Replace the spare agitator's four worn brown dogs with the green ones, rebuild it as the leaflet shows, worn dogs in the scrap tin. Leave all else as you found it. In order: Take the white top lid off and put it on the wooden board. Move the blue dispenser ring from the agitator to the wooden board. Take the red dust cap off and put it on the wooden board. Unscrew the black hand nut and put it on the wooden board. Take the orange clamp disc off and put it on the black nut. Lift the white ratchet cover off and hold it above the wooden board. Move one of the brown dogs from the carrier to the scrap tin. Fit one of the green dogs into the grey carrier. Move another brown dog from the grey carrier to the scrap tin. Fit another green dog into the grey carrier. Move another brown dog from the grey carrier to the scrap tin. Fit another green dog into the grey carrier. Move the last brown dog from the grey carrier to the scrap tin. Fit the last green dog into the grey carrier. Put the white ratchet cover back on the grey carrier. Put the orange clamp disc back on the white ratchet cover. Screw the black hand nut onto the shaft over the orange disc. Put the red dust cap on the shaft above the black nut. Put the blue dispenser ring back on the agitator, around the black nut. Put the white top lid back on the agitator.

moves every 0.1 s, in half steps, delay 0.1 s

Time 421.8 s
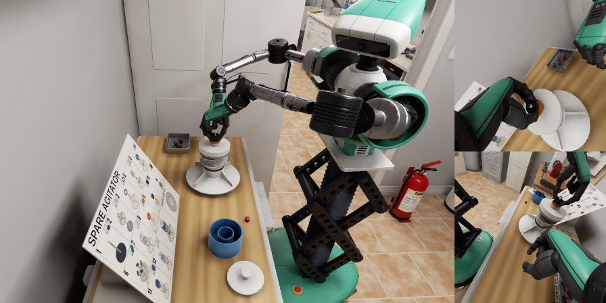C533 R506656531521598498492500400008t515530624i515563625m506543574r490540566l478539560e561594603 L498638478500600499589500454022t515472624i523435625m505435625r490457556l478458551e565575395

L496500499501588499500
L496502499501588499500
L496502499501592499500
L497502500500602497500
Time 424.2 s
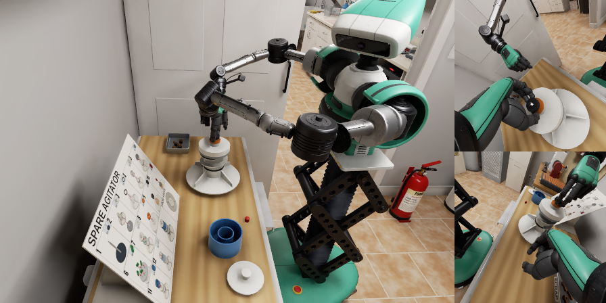C533 R506656531521598498492500400008t515530624i515563625m506543574r490540566l478539560e561594603 L497638477500600498512498401032t515476624i524429625m506430625r490457556l478458551e561588398

L500496503504402501500i500501500r500502503e532434472
L500498503504408501500m500499500r500501506l501501505
L501498501503412500500i501500500l501501504
L501500501503414500500i500499500m501499500r500500503e498466517
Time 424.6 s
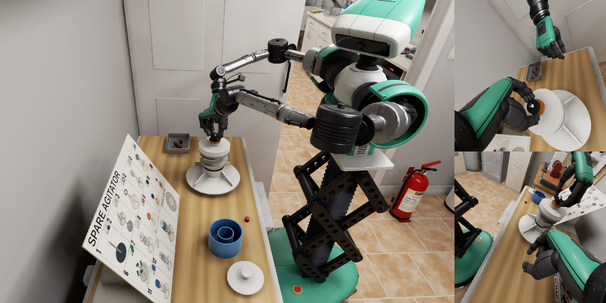C533 R505656532521598498492500400008t515530624i515563625m506543574r490540566l478539560e561593603 L497638478500600500571500430033t515478624i523430625m506429625r490459560l478460554e565575395

L500498500500410500500r500500502l501502503e487488523
L500500503500398500500r500500502
L499496504500388500500l500501503
L500500503500382500500r500500502e458480586
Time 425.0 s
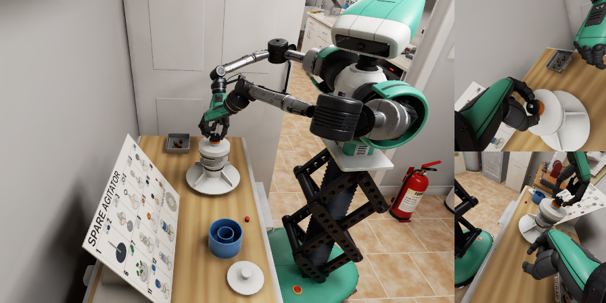C533 R505656531521598498492500400008t515530624i515563625m506543574r490540566l478539560e561594603 L497638478500600501599500487034t515478624i523429625m507429625r490459564l479462557e561573402

L501500501499380499500
L501500499499378499500r500500502l500499501e460494605
L503500500499378499500
L503500500499378499500e471508610
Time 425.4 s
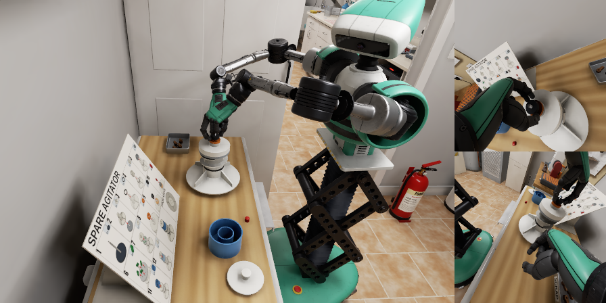C533 R506656532521598498492500400008t515530624i515563625m506543574r490540566l478539560e561593603 L497638478499600501577499564034t515478624i523429625m507429625r490459566l479461559e554571421

L503502500498378496500
L503498500498378496500r500501500e483532597
L506502500500380497500
L506502500500380497500e496526589
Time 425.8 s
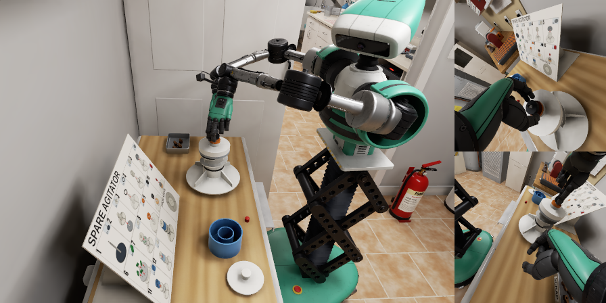C533 R506657532521598498492500400008t515530624i515563625m506543574r490540566l478539560e561594603 L497638477500600500503500600034t515478624i523429625m507429625r490460566l479461559e550577439

Re500496500 L504502498500398497500e504508583
L500494500500440500500
hold
hold
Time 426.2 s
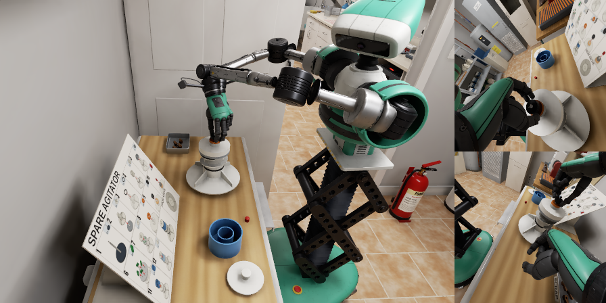C533 R506657532521598498492500400008t515530624i515563625m506543574r490540566l478539560e561593603 L497638477500600500448500585034t515478624i523429625m507429625r490460566l479461559e550579450

hold
Lt500499500i500501500m500501500
Lt500493500i500506500m500507500
Lt500495500i500505500m500504500
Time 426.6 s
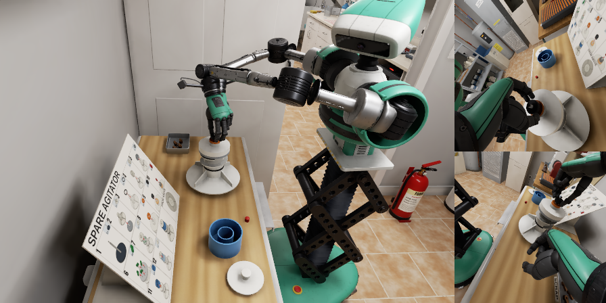C533 R506656531521598498492500400008t515530624i515563625m506543574r490540566l478539560e561593603 L497638477500600500448500586033t515477624i523429625m507429625r490460566l479461559e550579450

Lt500494499i500502500m500502499r500500499
Lt501486497i499503499m499503498r500500497l500500497
L501500499499508501500t502477492i499508497m499508496l501500497
L501500499500546500500t502477492r500500497e496490466
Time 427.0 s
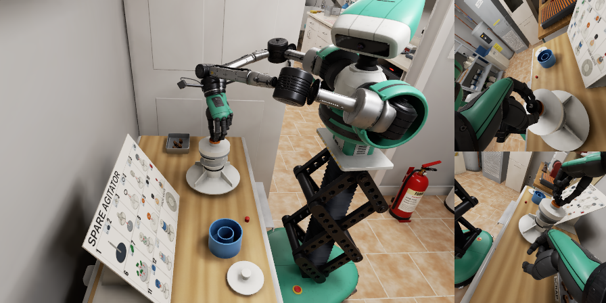C533 R505657532521598498492500400008t515530624i515563625m506543574r490540566l478539560e561593603 L497638477500600500449500586025t516474624i523433625m506433624r490460564l478461558e550578450

Re501506501 L501500499500588500500t501476492i499511497m500511497r500500497l501499498e496484434
L500496497500614500500l500500498
L500496497499620501500r500500497l500500498
L499498499499620501500r500500497l500500498
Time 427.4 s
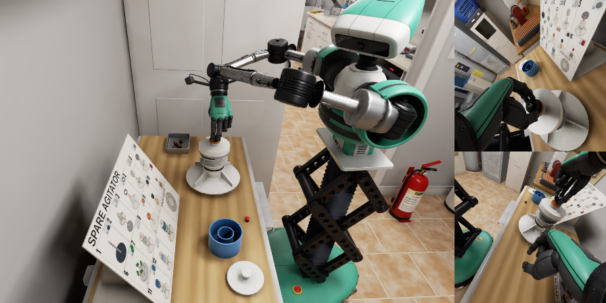C533 R506657532521598498492500400008t515530624i515563625m506543574r490540566l478539560e561594603 L497638478500600500506500600023t516472624i523435624m506434625r491460561l479460555e551573436

L499498499499620501500l500499498
L499498499500620500500i499509497r499499497l500499498
L497498500500622500500
L497498500500622500500e538498395
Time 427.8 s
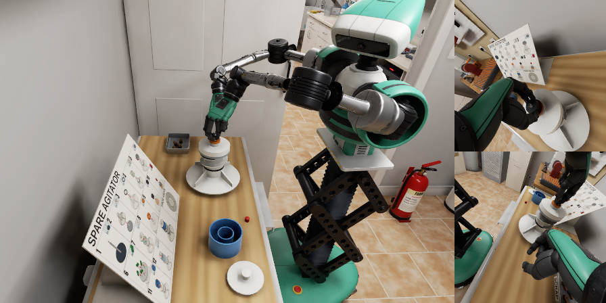C533 R506656532521598498492500400008t515530624i515563625m506543574r490540566l478539560e561594603 L497638478501600500578500563023t516472624i523435624m506434625r490460558l479459553e556569417

L497498500500620500500i499509498r500499499l500499499
L496498499501618501500e542512411
L496498499501616501500
L496498499501606501500r500498499
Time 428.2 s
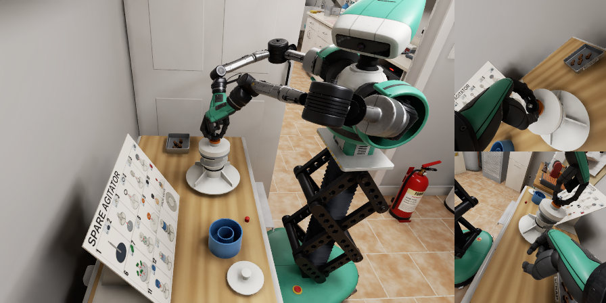C533 R506656531521598498492500400008t515530624i515563625m506543574r490540566l478539560e561594603 L498638478501600499599499486023t515473624i524435625m506435625r490459557l478458552e563571399

L496500499501596501500
L496500499501590501500
L496500499501590499500
L496502499501590499500
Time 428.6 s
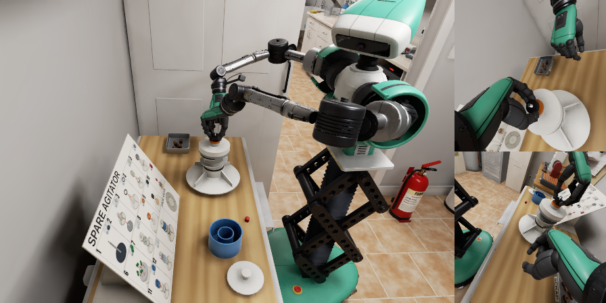C533 R506656531521598498492500400008t515530624i515563625m506543574r490540566l478539560e561594603 L498638478500600499569500428023t516473624i524435625m506435625r490457556l478458551e565580394

L496502499501596499500
L496502499501604499500
L497502500500612497500
L497502500500618497500e451528594
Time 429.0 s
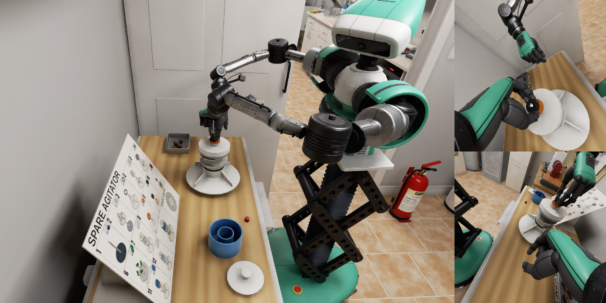C533 R506656532521598498492500400008t515530624i515563625m506543574r490540566l478539560e561594603 L497638478500600499508499400023t517472624i524434625m506435625r490457556l478458551e558590401

L499504501501620499500
L500504500501622499500
L501502501500600497500
L501502501499556499500
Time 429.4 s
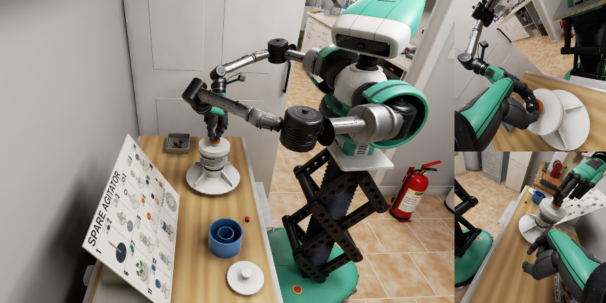C533 R506656531521598498492500400008t515530624i515563625m506543574r490540566l478539560e561594603 L497638477499600501433500426023t517472624i524434625m506434625r490457556l478458551e549592425

L501502501499520499500
Lt499477492m499511495l500500499
hold
Lt499482494i499508497m500509496
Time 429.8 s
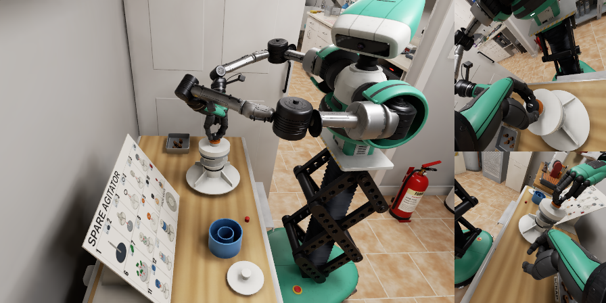C533 R506656531521598498492500400008t515530624i515563625m506543574r490540566l478539560e561594603 L497638477500600501422500437022t516472624i524435625m506434625r490457556l478458551e549592429

L501502501t500493498i500503499m501503499l500500501
Lt501500500i500499500m501500500
Lt501501500i500498500m500499500
L501502499500494500500t501501500i500498500m500498500
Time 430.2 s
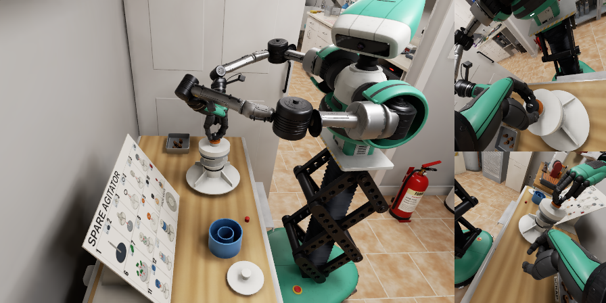C533 R506656532521598498492500400008t515530624i515563625m506543574r490540566l478539560e561594603 L497638478500600500422500437025t516474624i524434625m507434624r490457556l478458551e549592429

L499502499499458501500t500501500i500497500m500497500e508496445
L499500499499414501500t500503500i500496501m500496501
L500498497500386500500i500498501e539496370
L501496496503380500500t500502500i500499500m500499500
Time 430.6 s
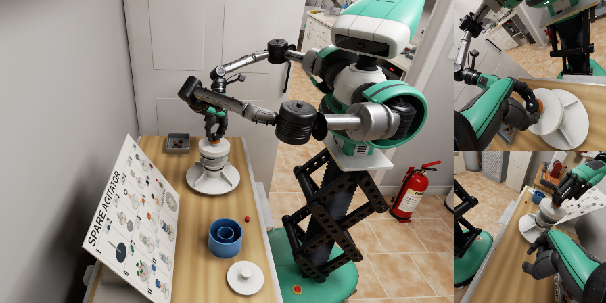C533 R505657532521598498492500400008t515530624i515563625m506543574r490540566l478539560e561594603 L497639478499600498451498413031t516476624i524430625m507430625r490457556l478458552e553592412

L501496499504380501500r500502503l501502502e554476395
L500496503503384503500t499500500r500503504l501501502
L500494503503392503500e545438443
L500498503503402503500i499500500r500500502l500500502
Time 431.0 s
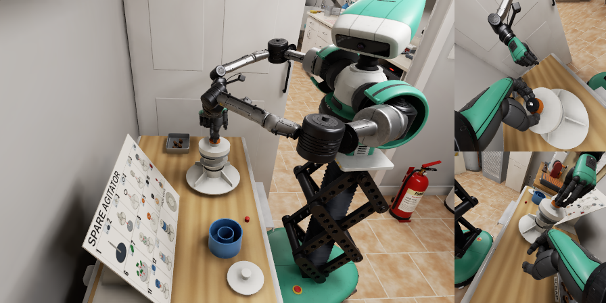C533 R506656531521598498492500400008t515530624i515563625m506543574r490540566l478539560e561594603 L497638477500600499529499404033t516477624i524429625m507430625r490459559l478460553e563585396

L500496503503408503500m500499500r500500502
L500496503503412503500
L500496503501414501500r500500502l500500502e499462516
L501498501500410500500r500500502e488486522
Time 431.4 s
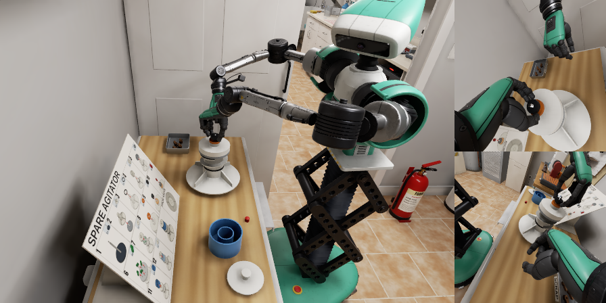C533 R505656531521598498492500400008t515530624i515563625m506543574r490540566l478539560e561594603 L497638478500600500580500440034t515477624i523429625m507429625r490460561l478460555e565574395

L500500503500400500500r500500502
L499500501501390501500r500500502l500500502
L499498501501382501500r500500502
L499496501500380500500r500500502e458484595
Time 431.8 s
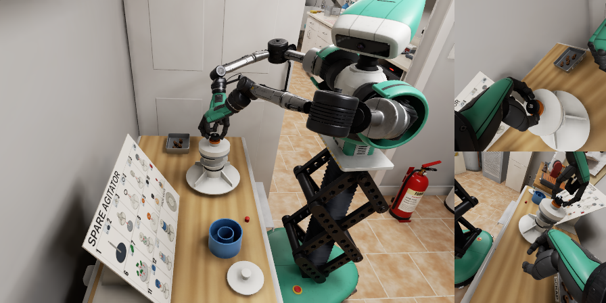C533 R506656531521598498492500400008t515530624i515563625m506543574r490540566l478539560e561594603 L497639477500600501600500505034t515477624i523429625m507429625r490460564l478460557e560572405

L501498501499378499500r500500502l501500501
L501498501499378499500l501501502e463504610
L503500500499378499500e470512609
L503502500499380499500l500501501
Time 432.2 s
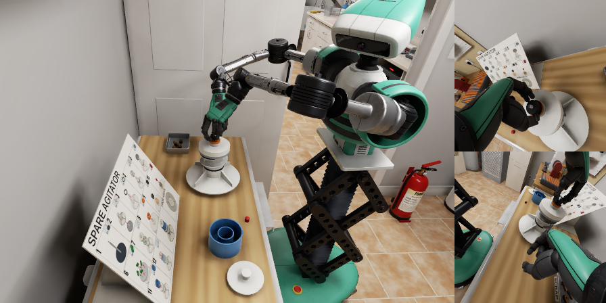C533 R506657532521598498492500400008t515530624i515563625m506543574r490540566l478539560e561594603 L497638477499600501563499578034t515478624i523429625m507429625r490460566l479460559e552572425

L503500500500380497500
L503502500500380497500
Re499500499 L504502498500380497500e497524593
L504502498500394497500e504500589
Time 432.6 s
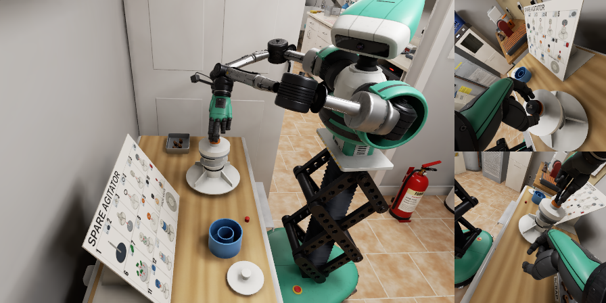C533 R505656532521598498492500400008t515530624i515563625m506543574r490540566l478539560e561594603 L497638477499600500485500599034t515478624i523429625m507429625r490460566l478461560e549580443

L501494501500436500500
L501496501
L501500499500498500500
hold
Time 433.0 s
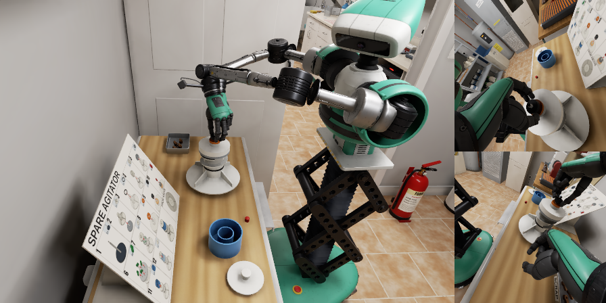C533 R506657532521598498492500400008t515530624i515563625m506543574r490540566l478539560e561594603 L497638477500600500448500586034t515478624i523429625m507429625r490460566l478461560e550579450

hold
Lt500494500i500506500m500506500
L500498500t500493500i500507500m500507500
L500498500t500494499i500502500m500502500r500500499l501500499
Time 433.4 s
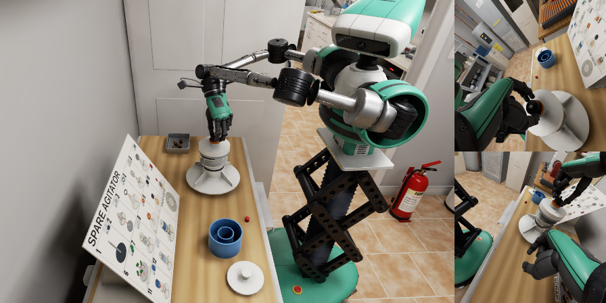C533 R505657532521598498492500400008t515530624i515563625m506543574r490540566l478539560e561594603 L497638477500600500448500586030t515476624i523432625m507431625r490460566l478461560e550579450

Lt501486496i500503498m499503498r500500497l501500497
Lt502477492i499507497m499507496
Lr500500497
L501498496500532500500t502477493i499510498m500510497r500500497l501500497
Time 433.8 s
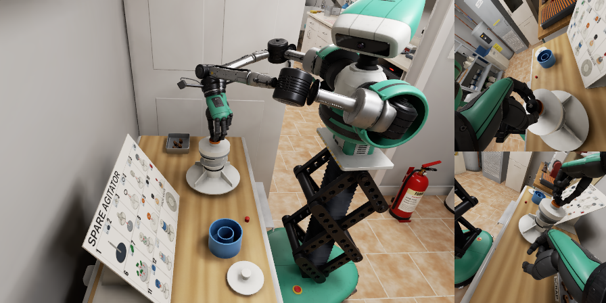C533 R505657532521598498492500400008t515530624i515563625m506543574r490540566l478539560e561594603 L497638478500600500449500586024t515473623i523434624m506434624r490460563l479461557e550579450

L501498496500576500500e495488438
L500498497500610500500i499511497r500500497
L499498499501620501500m500508497r500500497l500500498
L499496499499622501500l500500498e517450415
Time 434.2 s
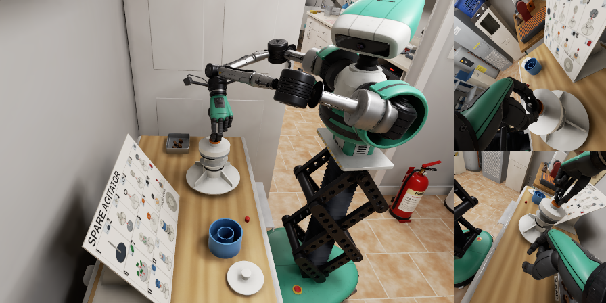C533 R506657532521598498492500400008t515530624i515563625m506543574r490540566l478539560e561594603 L497638478500600500499500600023t515473624i524434625m506435624r491460560l480461555e551575437

L499498499499620501500
L497498500499620501500t502477492r499499498l500499498
L497498500500620500500
L497498500500622500500
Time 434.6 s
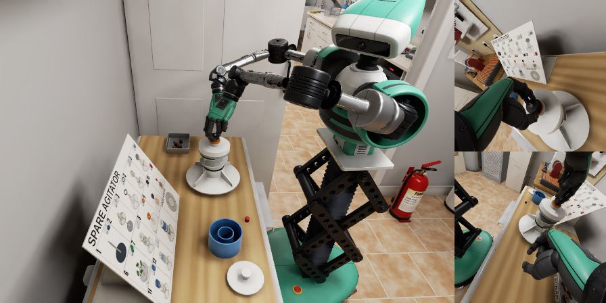C533 R506656532521598498492500400008t515530624i515563625m506543574r490540566l478539560e561594603 L497639478500600500573500568023t514473624i524435624m506435624r490460558l479460552e555569419

L496498499500622500500r500499499l500499499e542506394
L496498499501620501500
L496498499501618501500
L496498499500610503500r500498499l500499500e532528437
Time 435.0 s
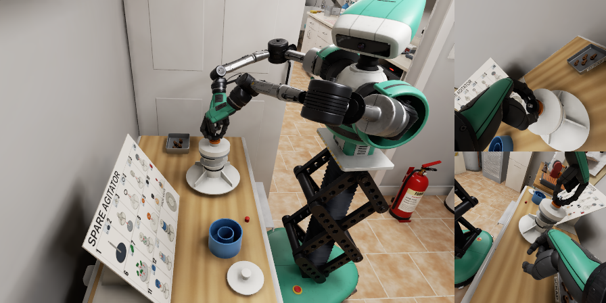C533 R506656531521598498492500400008t515530624i515563625m506543574r490540566l478539560e561594603 L498639478501600500600499492023t515473624i524435624m506435624r490459557l478459551e563572400

L496498499500600503500
L496498499501592501500
L496500499501590499500
L496500499501590499500
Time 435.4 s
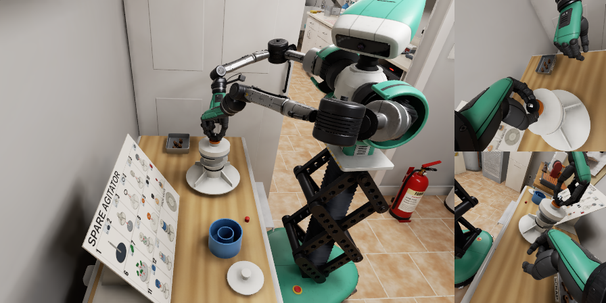C533 R506656532521598498492500400008t515530624i515563625m506543574r490540566l478539560e561594603 L498638478500600499567499426023t516473624i524434624m506435624r490457556l478458551e565579394

L497500500500592500500
L499502499500602500500
L499502499501610499500
L499502499501618499500
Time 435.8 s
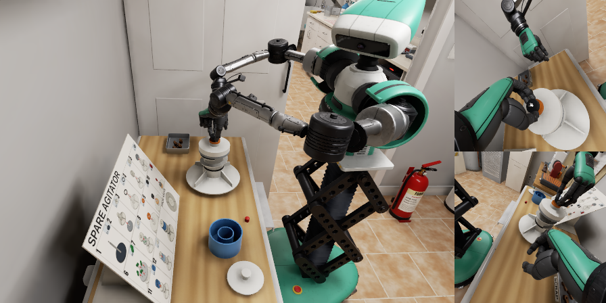C533 R506656532521598498492500400008t515530624i515563625m506543574r490540566l478539560e561594603 L497638477499600499514499401023t516472623i524434625m506435624r490457556l478458551e559590400

L500502500501620499500e448518608
L500502500500622497500
L501502501499612499500
L503500500499570499500t500479494i498512497m500509497
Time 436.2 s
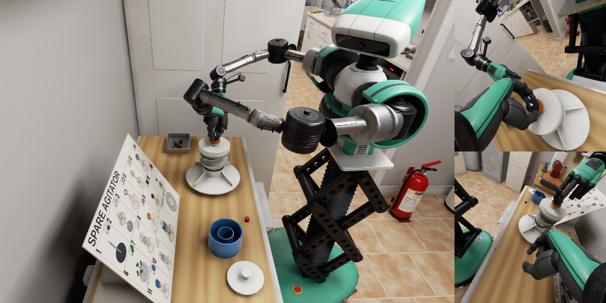C533 R505656532521598498492500400008t515530624i515563625m506543574r490540566l478539560e561594603 L497638477500600500438500422023t516471623i524433625m506434624r490457556l478458551e550592424

L503500500499528499500
hold
hold
Lt501479493m500508497
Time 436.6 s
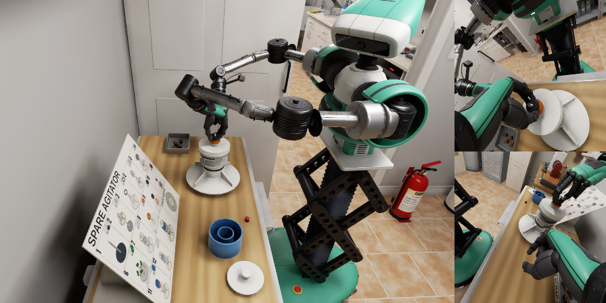C533 R506656531521598498492500400008t515530624i515563625m506543574r490540566l478539560e561594603 L497638477500600500423500436023t515472624i523434625m506434624r490457556l478458551e549592429

Lt501490497i499505499m500504499
L500502500500502500500t501500500i500499500m500501500
Lt501501500i500499500m500499500
L500502500500492500500t500501500i500498500m500498500
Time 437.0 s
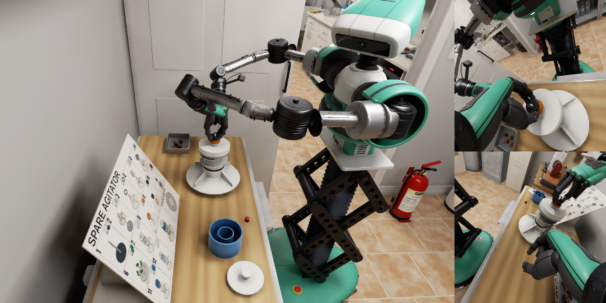C533 R506656532521598498492500400008t515530624i515563625m506543574r490540566l478539560e561594603 L497638478500600500422500437025t515474624i523433625m506434624r490457556l478458551e549592429

L500502500500452500500t500501500i500498500m500497500e512500435
L499500499500410500500t500502500i500497500m500497500
L501498496501386501500t500502500m500499500e542496364
L501496496503380503500
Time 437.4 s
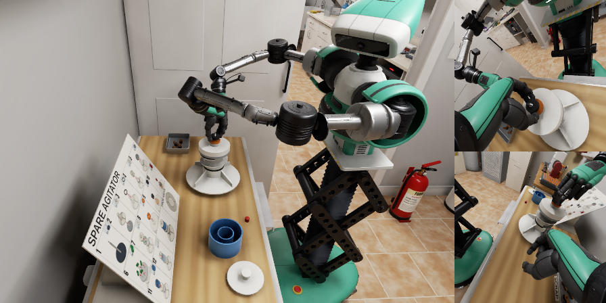C533 R505657532521598498492500400008t515530624i515563625m506543574r490540566l478539560e561594603 L497639478500600499453499412030t515476624i524430625m506431624r490457556l478458551e553592412

L501496499503380503500e553478396
L500496503504384501500e552456420
L500494506504394501500
Re500500500 L500494503503404503500e532432472
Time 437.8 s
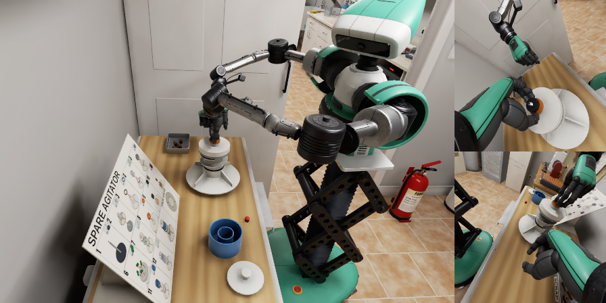C533 R506656531521598498492500400008t515530624i515563625m506543574r490540566l478539560e561593603 L497639477500600499531499405032t515477624i524429625m506431624r490457556l478458551e563584395

L501498501501410501500t500501500i500501500m500499500r500501502l500500502
L500498500501412501500r500502506l500501504
L500496503501414501500i500500501m500498500r500501504l501503505e500468511
L500498503501408501500m500499500r500501503l501502505e487488523
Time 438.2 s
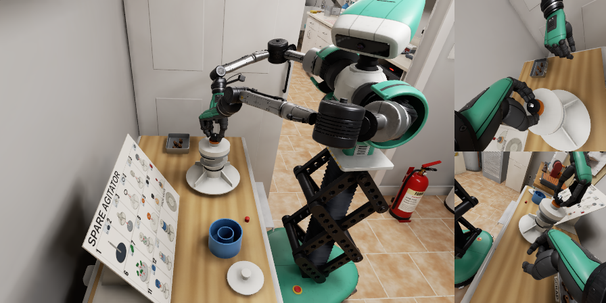C533 R505656531521598498492500400008t515530624i515563625m506543574r490540566l478539560e561594603 L497639477500600500581499441032t515478624i524430625m506430624r490459559l478459554e565574395

L500498503501398501500i500499500m500499501r500500502l500500503
L500498503501388501500l500500503
L500496503500382500500r500500502
L500498503500380500500r500500502e455488601
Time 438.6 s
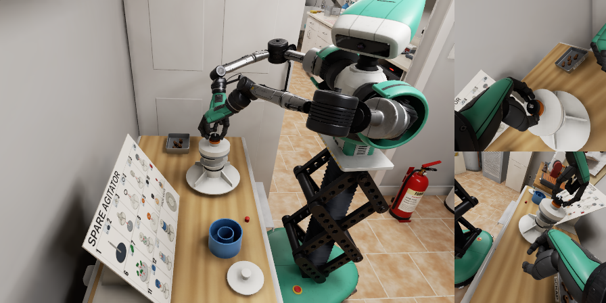C533 R506656531521598498492500400008t515530624i515563625m506543574r490540566l478539560e561594603 L497639477500600501600500508034t514478624i524429625m506429625r490459562l478460558e559572406

L501500501499380499500r500500502
L503500500499380499500r500500502e464504609
L503500500499378499500l501500501e472510606
L503500500499378499500r500501501
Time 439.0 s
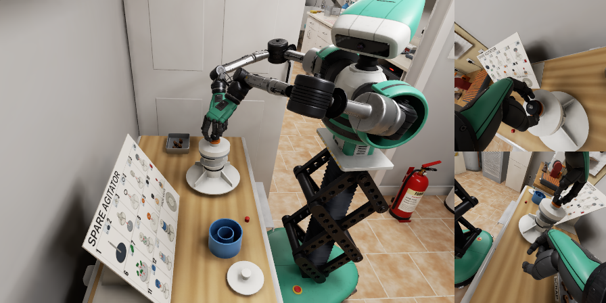C533 R506657532521598498492500400008t515530624i515563625m506543574r490540566l478539560e561594603 L497638477499600501562500579034t514478624i524429625m506429625r490459565l478461559e552572426

L504498501500378497500r500501501
L506502500501380496500
L504504498500380497500e496524592
L501502499500398497500e506500588
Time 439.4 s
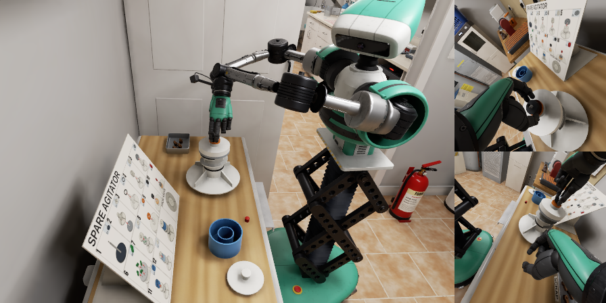C533 R506657532521598498492500400008t515530624i515563625m506543574r490540566l478539560e561594603 L497638477500600501482499598034t514478624i524429625m506429625r490460566l479461560e550580443

L499494501500442500500
L501496501501480501500
L503500500
hold
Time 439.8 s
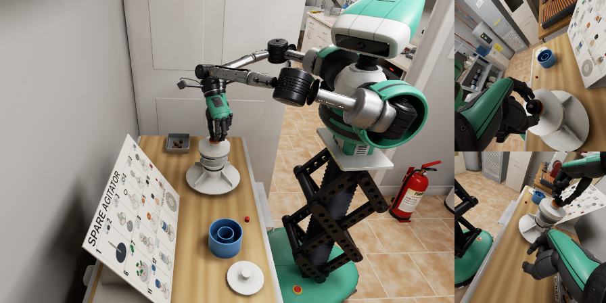C533 R506656532521598498492500400008t515530624i515563625m506543574r490540566l478539560e561594603 L497638477500600500448500585034t514478624i524429625m506429625r490460566l479461560e550579450

Lt501499500i500501500m500502500
Lt501493500i500506500m500505500
L500498500t500490500i500510500m500505500
Lt500496500i500504500m500505500
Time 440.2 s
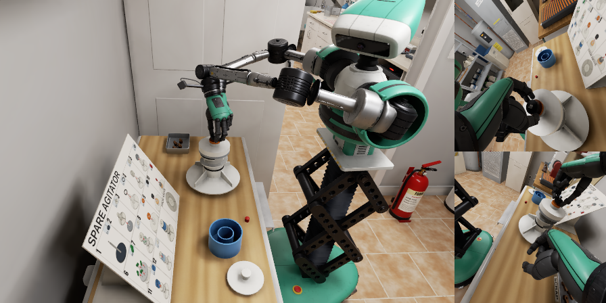C533 R505656532521598498492500400008t515530624i515563625m506543574r490540566l478539560e561594603 L497638477500600500448500585028t515475624i524432625m506432625r490460566l479461560e550579450

Lt500502500i500499500m500505500
Lt501492498i499504499m500504499l500500499
L500500500500504500500t502481495i499509498m500507497r500500497l500500497
L500502500499536499500e498494476
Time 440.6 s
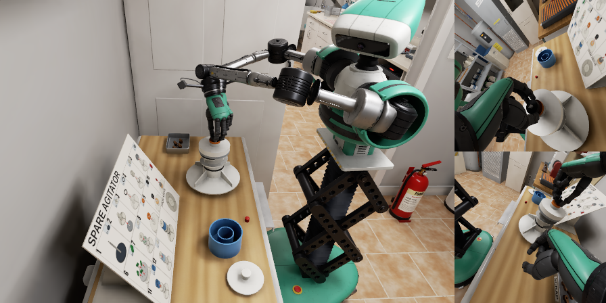C533 R506656531521598498492500400008t515530624i515563625m506543574r490540566l478539560e561594603 L497638477500600500448500585025t515475624i524434625m506435626r490460566l479461559e550579450

L499502499499578499500r500500497e497490442
L499498499500608500500t502480494i499509497m500508496r500500497l501500498
L499498499501616501500t502478493i498510497m500509496r500500497l501499498
L497498500499616501500t502476492i498512496m500510496l501499498
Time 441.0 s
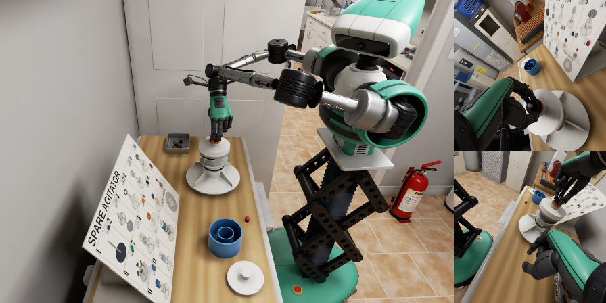C533 R506657532521598498492500400008t515530624i515563625m506543574r490540566l478539560e561594603 L497638477500600500500500600023t515473624i524435625m506435625r490460562l479461556e551574437

L499498501499616501500t502474491r500500497l500500498
L499498501499616501500l500500498
L497498500500616500500m499511495r500499497l500500498
L497498500500614500500e534492403
